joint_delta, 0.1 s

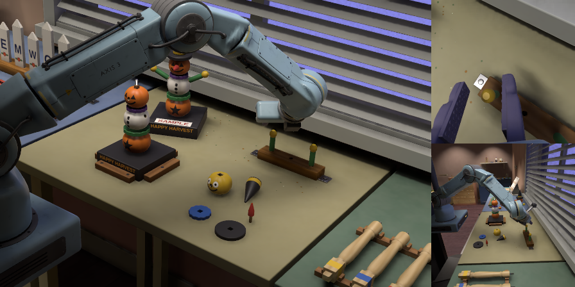R joints 29 58 -2 71 46 63 50, 718 -229 99, 55 49 -68, 66 -75 0, 39. Torso joints 485. Camera -616 -949 817, 73 50 -46, 58 -81 5

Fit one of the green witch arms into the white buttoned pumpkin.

R508510510524520478472500
